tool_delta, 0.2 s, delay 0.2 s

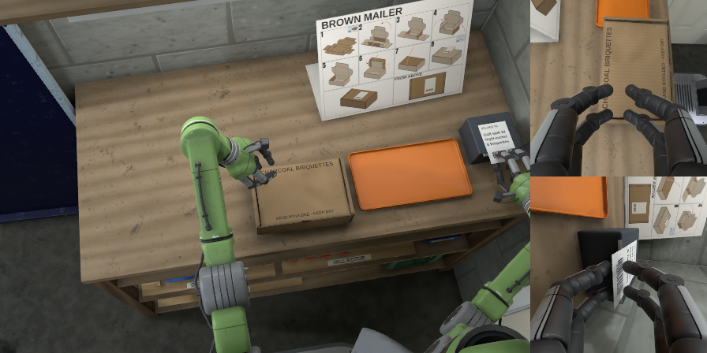R 620 1306 571, -17 38 91, -7 -93 37, 11, tips 19 -15 146, 18 13 147, -18 13 147, -18 -13 146. L -8 1225 506, 52 85 8, 15 0 -99, 14, tips 19 15 147, 18 -15 147, -18 -15 147, -18 15 146. Base. Camera 2204, -1 93 37, 100 1 0

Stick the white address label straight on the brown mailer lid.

R500500500500500500489t500506500i500492500m500492500r500508500 L500500500500500500501t500500500i500500500m500500500r500500500 B500500500
